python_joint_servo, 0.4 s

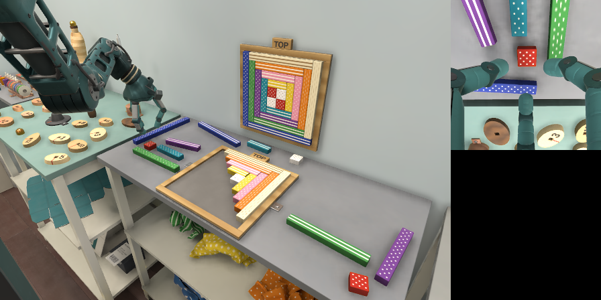R joints -74 27 73 -39 -89 -108, 276 427 83, 1 -1 -100, -100 3 -1, 45, tips 0 -30 152, 27 15 152, -27 15 153. Torso joints 757. Base. Camera 215 -421 472, 31 80 -52, 93 -38 -3
arm.servo_j([-1.291, 0.469, 1.275, -0.685, -1.555, -1.879])
arm.gripper.move(0.045)
arm.move_thumb(0.000, -0.030, 0.152)
arm.move_index(0.027, 0.015, 0.152)
arm.move_middle(-0.027, 0.015, 0.153)
torso.move(0.757)
base.move(0.000, 0.000, 0.000)

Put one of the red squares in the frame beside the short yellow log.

arm.servo_j([-1.298, 0.477, 1.260, -0.680, -1.544, -1.876])
arm.gripper.move(0.044)
arm.move_thumb(0.000, -0.031, 0.152)
arm.move_middle(-0.027, 0.016, 0.152)
